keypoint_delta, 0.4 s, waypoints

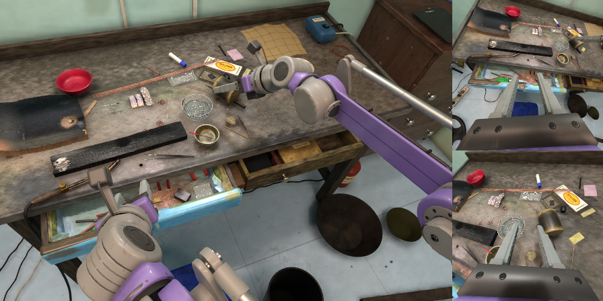R 52 617 662, -57 67 47, 77 23 60, 40. L -124 531 278, -17 67 72, 86 -26 44, 40. Camera 720, 7 81 59, 100 -9 0

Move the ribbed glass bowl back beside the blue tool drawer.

R545478488501501499501501500 L500500500
